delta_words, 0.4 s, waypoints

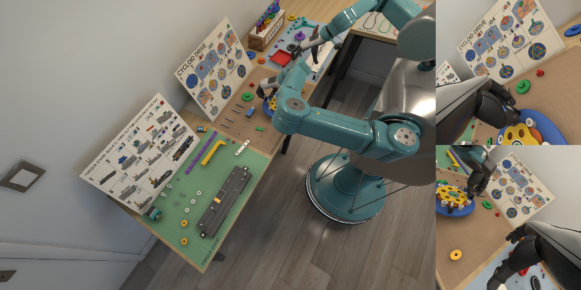R 315 791 859, 0 100 0, -96 0 29, 87, tips 15 -6 124, 23 94 127, 6 98 125. L 123 836 703, -4 100 3, 97 5 -23, 16, tips 15 -31 125, 24 -63 126, 7 -63 126. Base. Camera 916, -11 87 47, 99 13 0

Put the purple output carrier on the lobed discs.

R right 14 away 83 tipaway 0 close 26t500511501i500486499m500481500 L left 18 up 44 near 27 tipnear 1 cw 7t500501500i500500500m500500500 B500500500
